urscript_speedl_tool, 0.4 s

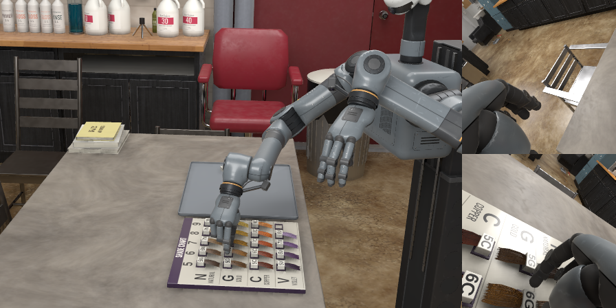R 9 830 1547, -1 100 -4, -36 -4 -93, 15, tips 16 25 123, 25 68 124, 6 45 64, -14 43 56. L 236 481 1242, 0 100 0, 54 0 84, 96, tips 17 13 122, 29 -106 123, 6 -107 125, -18 -107 121. Base. Camera 1633, 1 34 94, 100 -2 0

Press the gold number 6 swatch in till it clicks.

speedl(in_tool([-0.004, 0.070, 0.000, 0.00, 0.00, 0.02]), a=5) # right
rq_move(197) # right
set_thumb([0.000, -0.006, 0.000]) # right
set_index([0.000, 0.004, 0.000]) # right
set_middle([0.000, 0.000, 0.023]) # right
set_ring([0.000, -0.006, 0.019]) # right
speedl(in_tool([0.000, 0.000, 0.000, 0.00, 0.00, 0.00]), a=5) # left
rq_move(0) # left
set_thumb([0.000, 0.000, 0.000]) # left
set_index([0.000, 0.000, 0.000]) # left
set_middle([0.000, 0.000, 0.000]) # left
set_ring([0.000, 0.000, 0.000]) # left
set_base([0.000, 0.000, 0.000])
